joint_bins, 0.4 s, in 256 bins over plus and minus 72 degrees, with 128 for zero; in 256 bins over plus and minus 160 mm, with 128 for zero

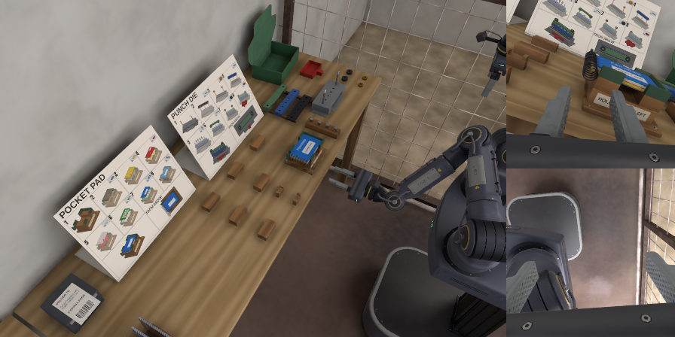R joints -13 -29 -5 105 -23 106 2, 200 -326 353, 0 0 -100, 0 -100 0, 110. L joints -71 102 -54 118 45 -60 -120, 543 66 67, 100 1 0, 1 -95 30, 40. Torso joints 495. Base. Camera 342 1005 1196, 32 -55 -77, -86 -50 0

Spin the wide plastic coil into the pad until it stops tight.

done
